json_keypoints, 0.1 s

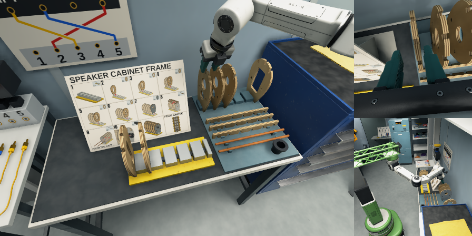R 821 -337 249, 35 -19 -92, -50 -86 -1, 36. Base. Head -44 50. Camera 497 141 626, 46 -45 -77, -69 -72 0
{"arm": {"points": [779.9, -314.2, 358.9, 835.4, -313.1, 248.9, 807.4, -361.2, 248.4]}, "base": [0.0, 0.0, 0.000], "head": [-0.768, 0.874]}

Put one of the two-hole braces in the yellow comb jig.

{"arm": {"points": [780.0, -322.5, 358.4, 835.7, -321.6, 248.5, 807.7, -369.8, 248.0]}}
